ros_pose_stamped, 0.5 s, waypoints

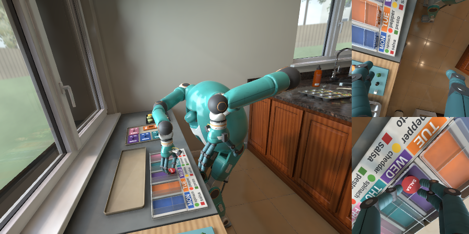R 398 250 45, 0 2 -100, 81 59 1, 32, tips 0 -24 145, 12 27 146, -12 22 146. L 252 483 192, -1 2 -100, -100 -5 1, 126, tips 0 83 141, 12 -82 142, -12 -82 142. Base. Camera 582 982 604, -29 -89 -34, -93 34 -9
right_pose: {position: {x: 0.3978, y: 0.2495, z: 0.0451}, orientation: {x: -0.453, y: -0.891, z: -0.009, w: 0.005}}
right_gripper: {position: 0.0315}
right_thumb: {thumb_x: 0.0000, thumb_y: -0.0244, thumb_z: 0.1449}
right_index: {index_x: 0.0115, index_y: 0.0267, index_z: 0.1463}
right_middle: {middle_x: -0.0115, middle_y: 0.0218, middle_z: 0.1459}
left_pose: {position: {x: 0.2520, y: 0.4827, z: 0.1919}, orientation: {x: -0.723, y: 0.690, z: 0.009, w: 0.003}}
left_gripper: {position: 0.1261}
left_thumb: {thumb_x: 0.0000, thumb_y: 0.0829, thumb_z: 0.1408}
left_index: {index_x: 0.0115, index_y: -0.0824, index_z: 0.1416}
left_middle: {middle_x: -0.0115, middle_y: -0.0823, middle_z: 0.1418}
base: {forward: 0.0000, left: 0.0000, turn_left: 0.000}

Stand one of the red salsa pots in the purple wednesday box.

right_pose: {position: {x: 0.3979, y: 0.2497, z: 0.0459}, orientation: {x: -0.455, y: -0.890, z: -0.008, w: 0.001}}
right_gripper: {position: 0.0344}
right_thumb: {thumb_x: 0.0000, thumb_y: -0.0255, thumb_z: 0.1450}
right_index: {index_x: 0.0115, index_y: 0.0287, index_z: 0.1463}
right_middle: {middle_x: -0.0115, middle_y: 0.0238, middle_z: 0.1462}
left_pose: {position: {x: 0.2523, y: 0.4822, z: 0.1915}, orientation: {x: -0.723, y: 0.690, z: 0.009, w: 0.003}}
left_thumb: {thumb_x: 0.0000, thumb_y: 0.0834, thumb_z: 0.1413}
left_index: {index_x: 0.0115, index_y: -0.0830, index_z: 0.1414}
left_middle: {middle_x: -0.0115, middle_y: -0.0830, middle_z: 0.1415}
base: {forward: 0.0000, left: 0.0001, turn_left: 0.000}
